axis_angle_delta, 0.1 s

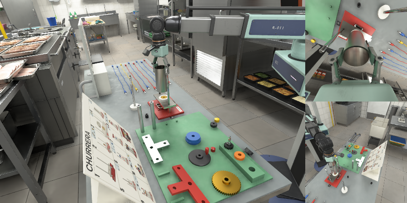R 726 61 228, 0 0 -100, 87 -49 0, 65. Base. Camera 543 965 568, 23 -84 -49, -97 -21 -9

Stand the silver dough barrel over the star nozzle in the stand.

position: -0.5 -0.3 -2.9; rotation: -0.64 0.75 0.17 0.2; gripper: 5.5
base: 0.0 0.0 0.0
